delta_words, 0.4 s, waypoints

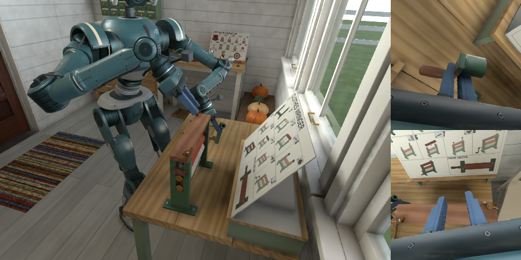R 9 288 610, 64 77 -6, -9 0 -100, 32. L 136 545 909, 53 83 -20, 11 -30 -95, 7. Base. Camera 1360, 2 51 86, 100 -4 0

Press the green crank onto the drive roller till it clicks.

R right 0 tipaway 0 L left 64 down 21 near 28 tipaway 15 cw 18 tipright 15 close 7 B500500500
